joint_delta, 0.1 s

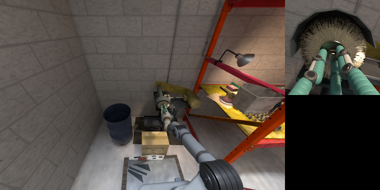R joints 62 -66 104 41 29 -66 134, 857 -139 925, 100 -9 0, -5 -53 85, 23. Torso joints 825. Base. Camera 29 163 1677, 82 -6 -57, -7 -100 0

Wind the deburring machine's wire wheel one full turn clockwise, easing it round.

R521475517457499525693490 B500500500
